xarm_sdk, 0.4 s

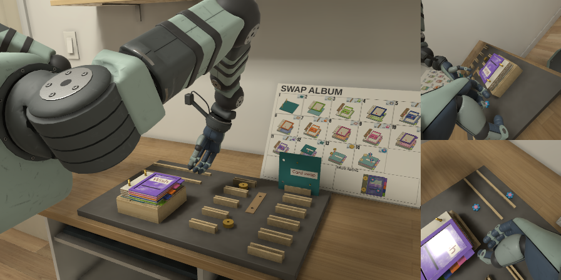R 502 -86 112, -69 26 -67, 72 26 -64, 13, tips 13 27 104, 18 53 105, 3 52 105, -10 53 102. L 457 139 126, 0 -1 -100, 1 100 -1, 24, tips 13 -14 91, 14 -64 91, 5 -36 62, -8 -34 55. Base. Camera -209 -526 470, 83 45 -33, 47 -88 -3
right.set_servo_cartesian([502.2, -86.4, 112.2, -136.4, -21.5, 90.3])
right.set_gripper_position(140)
right.move_thumb(13.1, 26.7, 104.4)
right.move_index(17.8, 52.6, 105.1)
right.move_middle(3.4, 52.5, 105.0)
right.move_ring(-10.2, 53.2, 102.1)
left.set_servo_cartesian([457.3, 138.9, 125.7, -179.6, 0.2, 179.7])
left.set_gripper_position(250)
left.move_thumb(13.0, -14.0, 90.9)
left.move_index(13.6, -64.3, 91.1)
left.move_middle(5.3, -36.2, 62.4)
left.move_ring(-8.4, -33.9, 55.1)
base.move(0.0, 0.0, 0.0)

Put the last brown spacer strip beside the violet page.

right.set_servo_cartesian([507.8, -108.0, 100.4, -145.4, -22.0, 105.0])
right.set_gripper_position(141)
right.move_thumb(13.1, 26.9, 104.4)
right.move_index(18.5, 52.8, 105.0)
right.move_middle(3.3, 52.6, 104.8)
right.move_ring(-10.3, 53.4, 102.9)
left.set_servo_cartesian([457.4, 138.9, 125.7, -179.6, 0.2, 179.7])
left.set_gripper_position(254)
left.move_thumb(13.0, -14.3, 90.9)
left.move_middle(5.3, -37.0, 61.6)
left.move_ring(-8.4, -33.5, 54.7)
